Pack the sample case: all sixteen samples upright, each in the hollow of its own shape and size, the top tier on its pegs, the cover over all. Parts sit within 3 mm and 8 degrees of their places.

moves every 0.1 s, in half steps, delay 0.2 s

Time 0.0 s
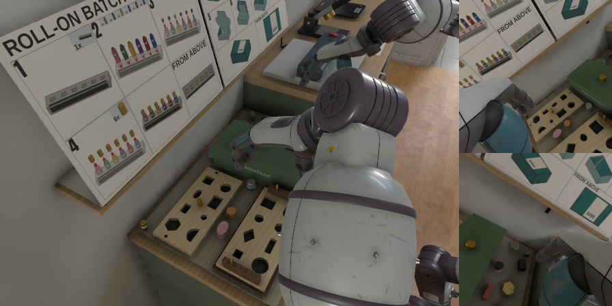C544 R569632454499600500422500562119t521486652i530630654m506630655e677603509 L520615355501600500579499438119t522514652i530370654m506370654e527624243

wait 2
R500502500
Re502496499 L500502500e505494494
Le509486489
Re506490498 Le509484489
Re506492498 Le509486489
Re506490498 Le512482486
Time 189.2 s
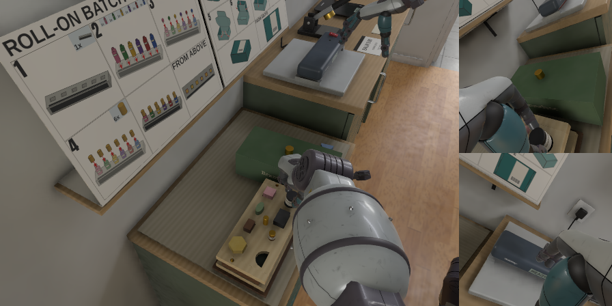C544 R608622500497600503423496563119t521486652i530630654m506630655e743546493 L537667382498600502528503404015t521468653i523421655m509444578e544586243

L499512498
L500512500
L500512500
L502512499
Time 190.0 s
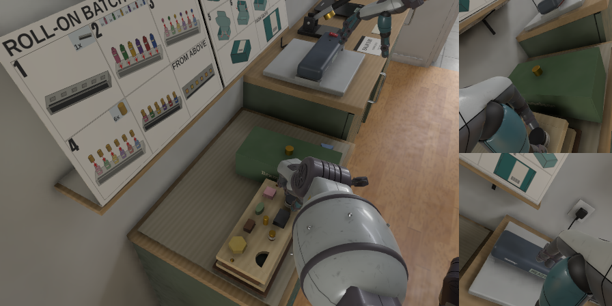C544 R607623500497600503423496563119t521486652i530630654m506630655e743546493 L536671382498600504528504404015t521468653i523421655m509444578e545588243

Lt499500500i500501500
L500502500t500501500i500499500
hold
Lt500501500i500499500
Lt500501500i500499500
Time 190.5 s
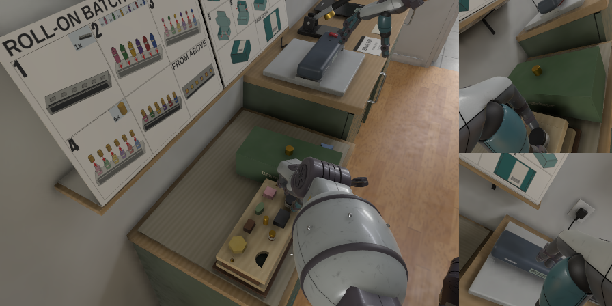C544 R608623500497600503423496563119t521486652i530630654m506630655e743546493 L537671382498600504528504404017t521469653i523419655m509444578e545588243

Lt500505500i499495500m500500501
Li499494500m500501507
Lt500503500m500502509
L500498500t500499500i500499499m500501509
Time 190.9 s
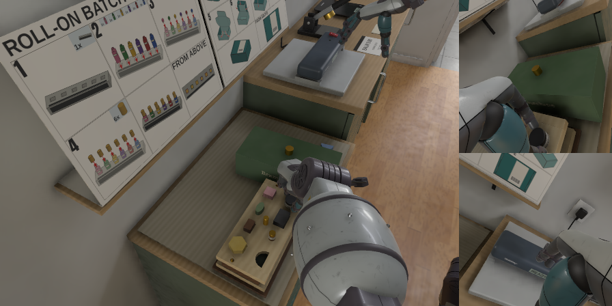C544 R608623500497600503423496563119t521486652i530630654m506630655e743546493 L537671382498600504528504404019t521471653i523417655m509444578e545588243

L500488500t501502500i500497499m500500503e494490499
L500476500m500500503e492484499
L504464509500506500500t500501500m500500503
L513456522500514500500m500500505
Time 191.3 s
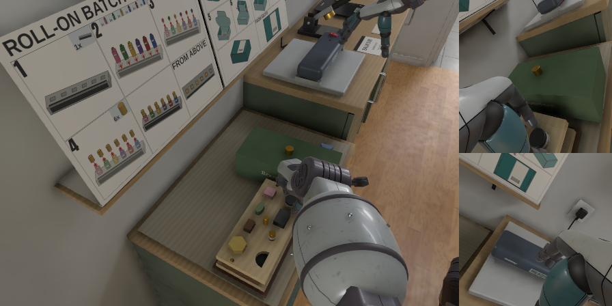C544 R607623500497600503423496563119t521486652i530630654m506630655e743546493 L537670382498600504528504404023t521473653i522413654m509446588e544588243

L529458548500522500500
L543466575500528500500
L556476593499528498500
L558480599499522498500
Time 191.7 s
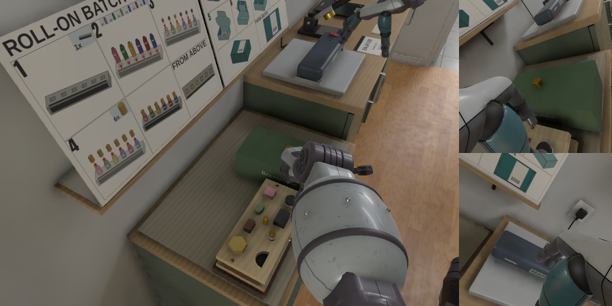C544 R607622500497600503423496563119t521486652i530630654m506630655e743546493 L539662386498600504520504402026t521474653i522410654m509446592e541585246

L561486599500518500500e480532600
L561488599500518500500
L562492598500518500500
L562496598500516500500
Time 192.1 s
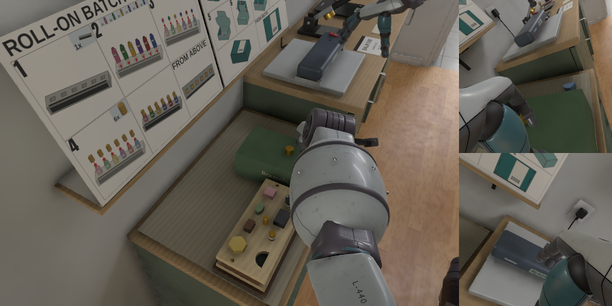C544 R607623500497600503423496563119t521486652i530630654m506630655e743546493 L551658406499600503503503400026t521474653i522410654m509446593e537591265

L561504599500516500500
L561512599500518500500e504524610
L557528594500522500500e509520606
L553544588500524500500e515522597
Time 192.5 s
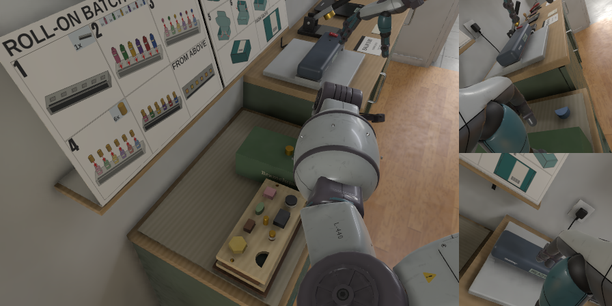C544 R607623500497600503423496563119t521486652i530630654m506630655e743546493 L564657426499600503491503400026t521474653i522410654m509446593e536598287

L543570567502524499500e521528578
L529584548503520500500e522528555
L515578524503512500500
L506560508501506502500
